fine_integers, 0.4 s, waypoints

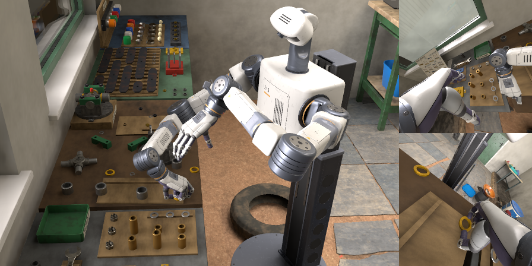R 483 -52 3, 0 1 -100, -93 38 0, 17, tips 17 26 106, 17 73 107, 6 44 66, -9 40 59, -21 39 53. L 475 74 302, 0 0 -100, -100 0 0, 96, tips 15 12 123, 21 -106 124, 4 -106 125, -13 -107 122, -28 -104 102. Base. Camera 962 1141 1085, -37 -77 -52, -91 43 1
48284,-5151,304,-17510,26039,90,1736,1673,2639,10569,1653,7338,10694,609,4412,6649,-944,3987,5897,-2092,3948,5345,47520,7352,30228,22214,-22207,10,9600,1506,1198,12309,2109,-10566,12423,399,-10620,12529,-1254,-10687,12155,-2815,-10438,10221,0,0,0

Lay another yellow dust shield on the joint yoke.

48306,-5270,1557,-17394,26121,86,235,1769,3778,10205,1869,5844,10165,609,4412,6349,-1044,4087,5697,-2092,4048,5145,47584,7334,30197,22214,-22201,3,9600,1506,1197,12309,2109,-10566,12423,399,-10620,12529,-1253,-10687,12155,-2815,-10438,10221,-17,9,-2
